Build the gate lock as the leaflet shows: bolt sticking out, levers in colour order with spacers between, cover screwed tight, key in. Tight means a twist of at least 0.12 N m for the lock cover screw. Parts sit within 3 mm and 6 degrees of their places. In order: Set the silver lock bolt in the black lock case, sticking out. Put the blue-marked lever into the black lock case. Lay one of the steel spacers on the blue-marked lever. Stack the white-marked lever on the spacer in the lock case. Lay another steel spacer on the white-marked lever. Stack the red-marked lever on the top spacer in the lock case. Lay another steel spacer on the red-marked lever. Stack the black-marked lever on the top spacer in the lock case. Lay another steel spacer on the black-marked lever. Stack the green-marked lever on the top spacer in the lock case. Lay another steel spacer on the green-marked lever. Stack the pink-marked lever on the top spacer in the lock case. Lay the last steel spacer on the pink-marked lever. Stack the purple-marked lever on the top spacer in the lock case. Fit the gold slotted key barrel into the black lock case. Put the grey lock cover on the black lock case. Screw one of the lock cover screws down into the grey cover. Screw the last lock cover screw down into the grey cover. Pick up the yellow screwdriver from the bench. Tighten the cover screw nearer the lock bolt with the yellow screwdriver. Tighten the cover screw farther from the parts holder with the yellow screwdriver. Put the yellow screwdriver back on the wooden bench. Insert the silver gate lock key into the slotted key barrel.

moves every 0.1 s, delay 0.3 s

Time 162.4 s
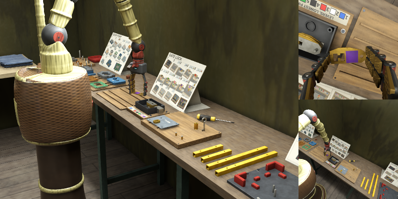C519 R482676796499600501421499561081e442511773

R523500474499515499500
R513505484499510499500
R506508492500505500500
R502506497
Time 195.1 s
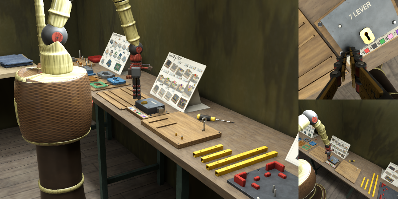C519 R478676780500600500498500400007e442509763

R500498497
hold
hold
hold
hold
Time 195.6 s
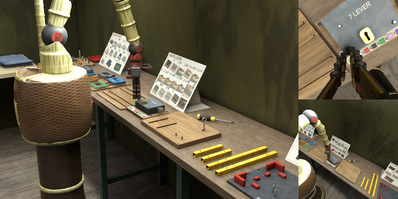C519 R478675780500600500498500400007e442509762

R499500499
R500502499
R500503498
R499503498
R498504498
R499504499
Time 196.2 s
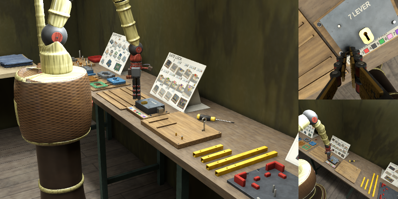C519 R479676780500600500498500400007e443510763

R499504499
R499503499
R499498499
hold
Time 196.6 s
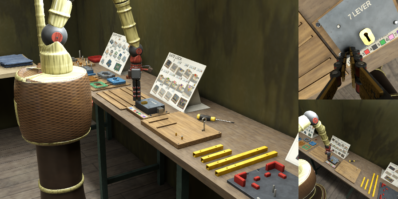C519 R479678780500600500498500400007e444511763

hold
hold
hold
hold
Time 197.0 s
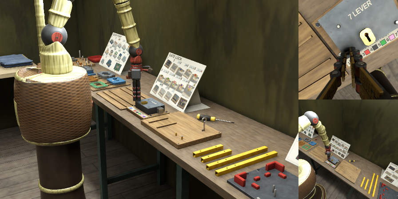C519 R478678780500600499498500400007e444511763

R499499499501514500500
R500499500501529500500
R500499501500545500500
R501499501500556500500
R502499501500562500500
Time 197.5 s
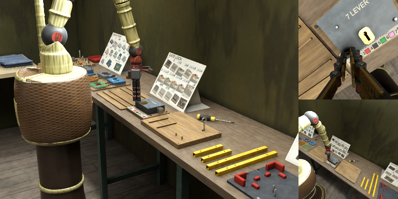C519 R479678780500600500479500402007e444511763

R502499501501563500500
R503499500500563500500
R503499500500564500500
R503499499500564500500
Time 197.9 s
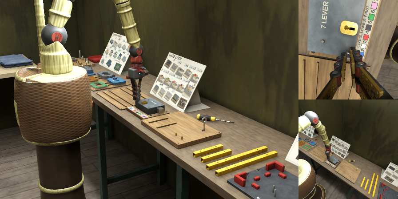C519 R479679781500600500414500448007e444512764

R503499498500563499500
R503499497500563499500
R503499497500563500500
R502499496500564500500
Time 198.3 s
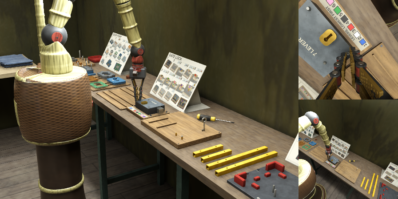C519 R481679781500600500406500534007e445512764

R502499496500563499500
R501499495500563499500
R500499495500563500500
R500499495500564500500
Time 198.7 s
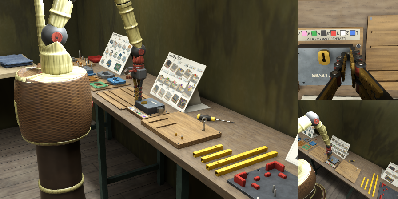C519 R482679780500600500467500594007e445512763

R499499495499564500500
R498499496499563500500
R497499496499563500500
R497499497500563499500
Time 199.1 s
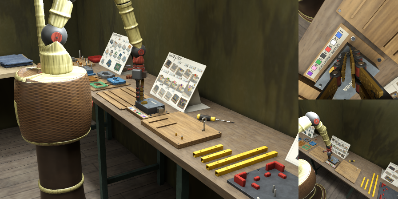C519 R481679779500600500552500585007e445512762

R496499497500564499500
R496499498499564500500
R496499499499561500500
R497499499500552500500
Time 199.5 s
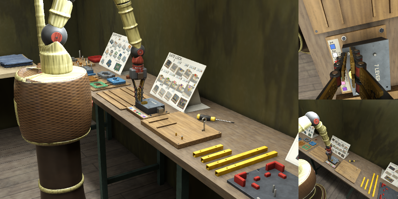C519 R480679778500600501599500514007e445512762

R498499499500540500510
R499499499500523500508
hold
hold
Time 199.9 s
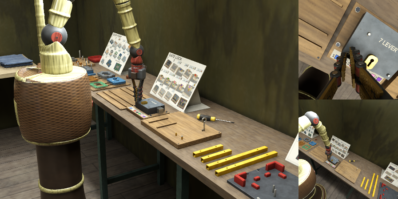C519 R479679779500600500583500444007e445512762

R499499498500500500500
R498498499
R498498499500498500500
R499498499500486500500
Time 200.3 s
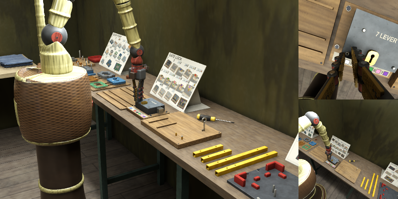C519 R480679778500600500578500438015e445512762

R501498498500472500500
R502498498500456500500
R503499498501444500500
R503499499501438500500
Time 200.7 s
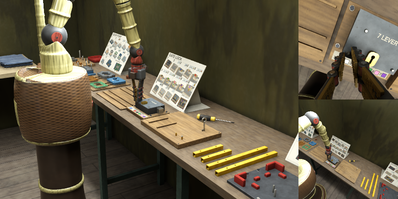C519 R479679778500600500588500453015e444512762

R503498499500437500500
R503498500500437500500
R502498501500437500500
R502499502501437500500
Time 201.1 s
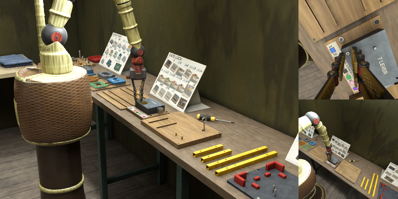C519 R481679778500600500595500533015e445512762

R501499502500436500500
R500499502500436500500
R499498503500437500500
R498498502501437500500
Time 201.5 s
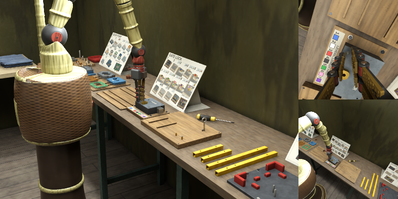C519 R482679779500600500535500594015e445512762

R498498502501437500500
R497499501500437500500
R497499502500437500500
R496499501500437500500
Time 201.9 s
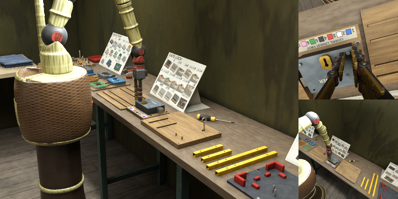C519 R482679781500600500449500586015e445512763

R496498500501437500500
R495498499500436500500
R495498498500436500500
R496499497500437500500
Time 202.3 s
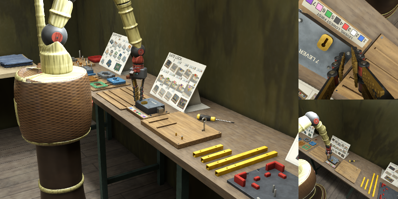C519 R481679782500600500401500515015e444512764

R497498497501437500500
R497498496501437500500
R497498496500438500500
R498499496500448500500
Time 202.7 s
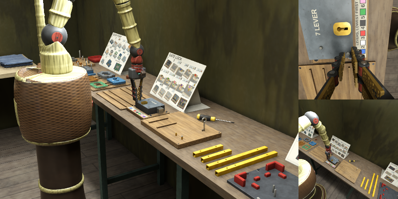C519 R479679781500600500426500433015e444512764

R499500497500460500485
R499500497500478500500
R499500498500491500500
hold
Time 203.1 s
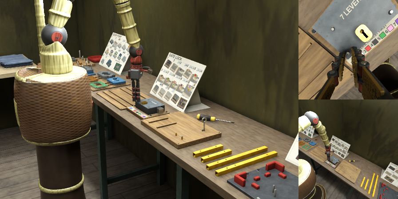C519 R478679780500600500484500401015e444512763

hold
hold
hold
hold
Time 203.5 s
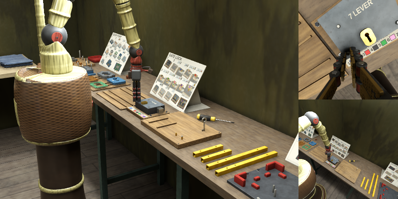C519 R478679780500600500498500400009e444512763

hold
hold
R500498499500514500500
R500498500500529500500
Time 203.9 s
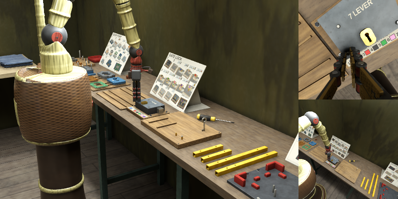C519 R478679780500600500498500400008e444512763

R500498501500546499500
R501498502500556499500
R502498502500562500500
R502498501500563500500
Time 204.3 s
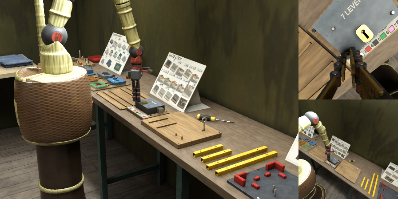C519 R479679781500600500463500407008e444512763

R503498500500564500500
R503498500500564500500
R503498499500564500500
R503498498500563499500
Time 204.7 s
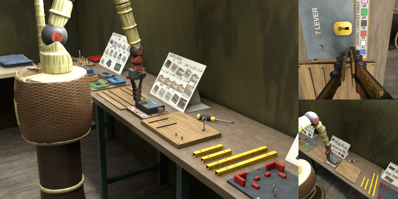C519 R480679781500600500405500468007e444513764

R503498497500563500500
R503498497500563500500
R502498496500564500500
R502498495499564500500
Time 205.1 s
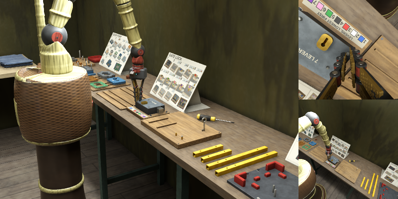C519 R481679781500600500415500553008e445513764

R501498495500564500500
R500499495500563500500
R499499495500564500500
R499499495500564500500
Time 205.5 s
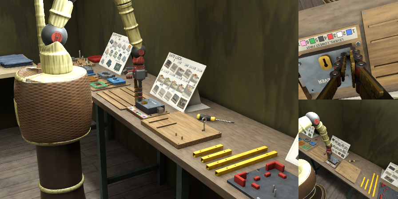C519 R482679780500600500477500597008e445513763

R498499495500563500500
R497499496500563500500
R497499497500564500500
R496499497500564501500
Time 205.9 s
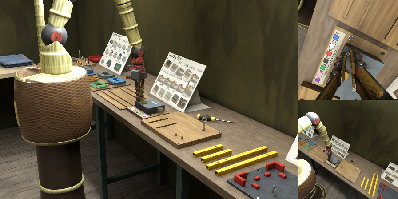C519 R481679779500600500569500572008e446513762

R496499498500564500500
R496499499500562500500
R497499499500552500500
R498499499500540500510
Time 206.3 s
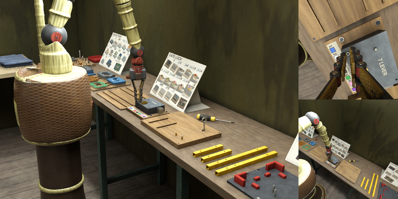C519 R480679778500600500600500503008e445512762

R499499499500523500507
hold
hold
R499499499500500500500
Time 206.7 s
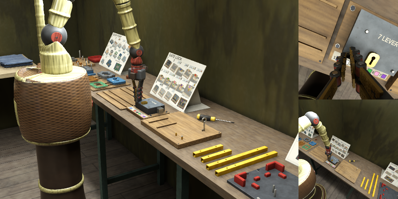C519 R479679779500600500580500440008e445512762

hold
hold
hold
R498500499500497500500
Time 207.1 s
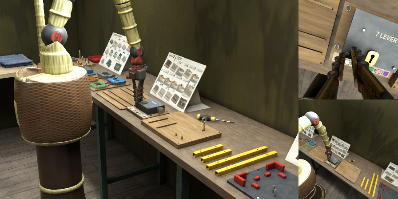C519 R479679778500600500578500437015e445512762

R499498498500486500500
R500497498500472500500
R502497498500455500500
R502498498500443500500
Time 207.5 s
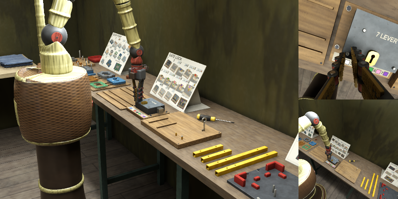C519 R479679778500600500582500443015e445512762

R503498498500438500500
R503498499500437500500
R503498501500437500500
R502499501500437501500
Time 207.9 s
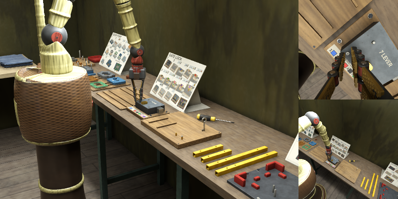C519 R480679778500600500600500500015e445512762

R502499502500437501500
R501499502501436500500
R500498503501436500500
R499498502500437500500
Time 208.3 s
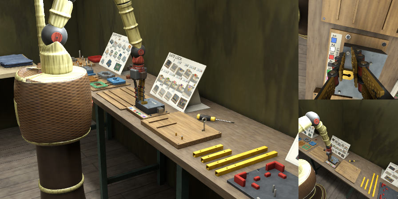C519 R482679779500600500555501584015e446512762

R499498502500437500500
R498499502500437500500
R497498502501437500500
R496498501501437500500
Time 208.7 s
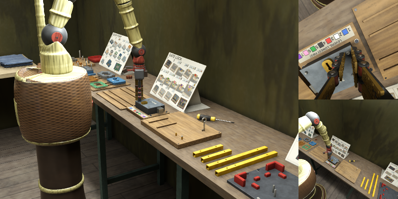C519 R482679780500600500469500595015e445512763

R496498500500437500500
R496499500500436500500
R496499500500436500500
R495499499501437500500
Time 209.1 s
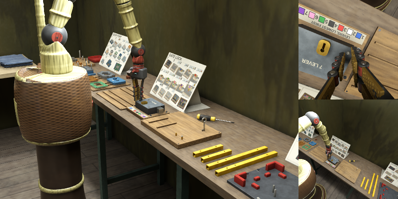C519 R481679781500600500407500537015e445512764

R495498497501437500500
R496498496500437500500
R497498496500437499500
R497499496500438500500
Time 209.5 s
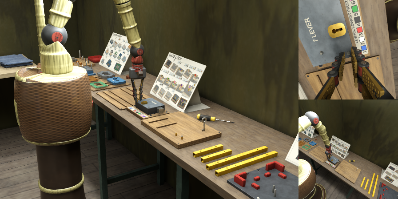C519 R479679781500600500413500451015e444512764

R498499496500448500500
R499500497500460500485
R499500497501478500500
R499500498500491500500
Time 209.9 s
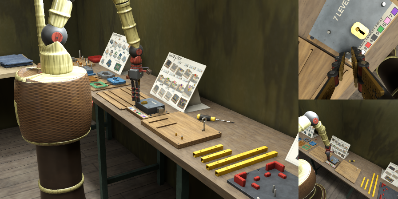C519 R478679780500600500478500403015e444512763

R499500498500499500500
hold
hold
hold
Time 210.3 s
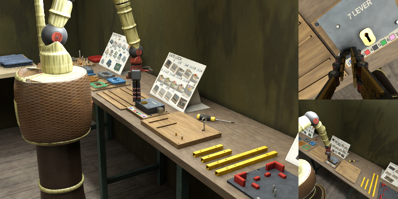C519 R478679780500600500498500400009e444512763

hold
R500499499500514500500
R500499500500529500500
R500499501500546500500
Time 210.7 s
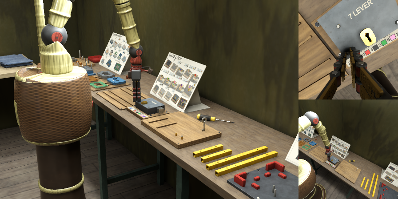C519 R478679780500600500498500400008e444512763

R501499502500557500500
R502499502500562500500
R502499501500563500500
R503499500500563500500
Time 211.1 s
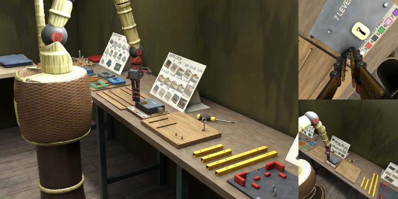C519 R479679781500600500444500417008e444512764

R503499500500563500500
R503499499500564500500
R503499498500564500500
R503499497500563500500
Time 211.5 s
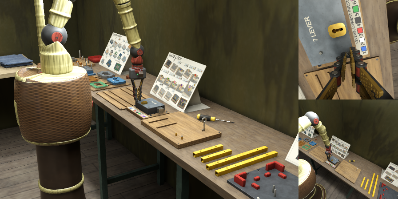C519 R480679782500600500401500490008e445513764

R503499497499563500500
R502499496499564500500
R502499495500564499500
R501499495500564499500
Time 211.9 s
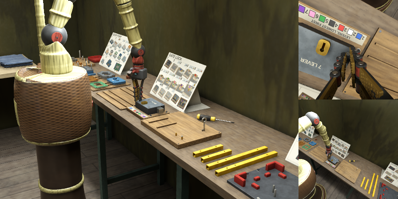C519 R481679781500600500422499562007e445513764

R500499495500563500500
R499499495500563500500
R499499495500563500500
R498499495499563500500
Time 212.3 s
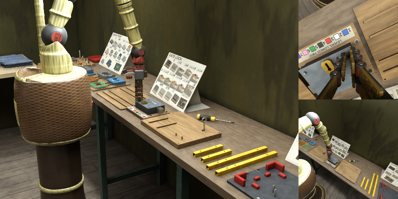C519 R482679780500600500510500599007e446513763

R497499496500564500500
R497499497500564500500
R496499497500564500500
R496499498500563500500
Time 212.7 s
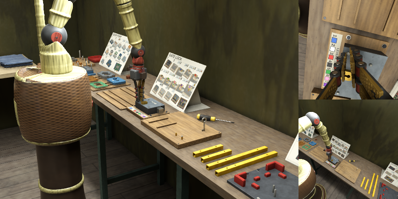C519 R481679778500600500583500555007e446512762

R496499499500562500500
R497499499500552500500
R498499499500540500510
R499499499500523500508
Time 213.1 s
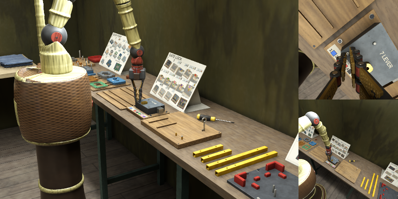C519 R480679778500600500598500481007e445512762

hold
hold
hold
hold
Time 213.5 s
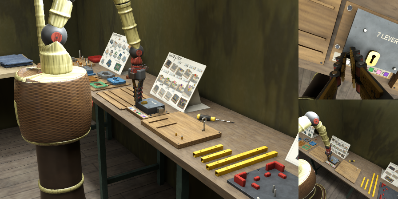C519 R479679778500600500578500438010e445512762

hold
R498500499
hold
hold
